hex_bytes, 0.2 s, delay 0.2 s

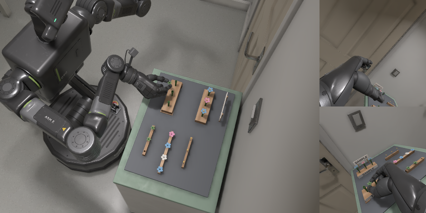R 43 1149 600, 75 55 37, 44 0 -90, 2, tips 15 33 124, 16 57 125, 6 43 72, -10 40 64, -21 39 58. L 30 950 912, 21 9 -97, -96 21 -18, 96, tips 15 12 123, 21 -106 124, 4 -106 125, -13 -107 122, -28 -104 102. Base. Camera 1240, 1 92 40, 100 -1 0

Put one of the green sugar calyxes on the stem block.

7FD7F6802800800800FF0800800800800800800800800800800800800800800800800800800800800800000800800800800800800800800800800800800800800800800800800
